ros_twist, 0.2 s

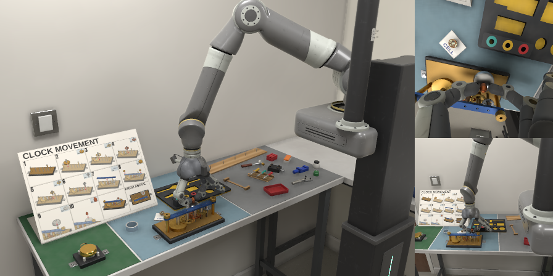R 346 437 925, -2 1 -100, 21 -98 -1, 17, tips 0 -21 157, 30 122 159, 0 19 160, -30 123 158. Camera -691 1082 1599, 78 -53 -34, -56 -83 0

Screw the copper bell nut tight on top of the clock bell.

twist: {linear: {x: 0.012, y: -0.036, z: -0.001}, angular: {x: -0.13, y: -0.10, z: 0.10}}
gripper: {position: 0.018}
thumb: {thumb_x: 0.000, thumb_y: 0.000, thumb_z: 0.000}
index: {index_x: 0.000, index_y: 0.000, index_z: 0.000}
middle: {middle_x: 0.000, middle_y: 0.000, middle_z: 0.000}
ring: {ring_x: 0.000, ring_y: 0.000, ring_z: 0.000}
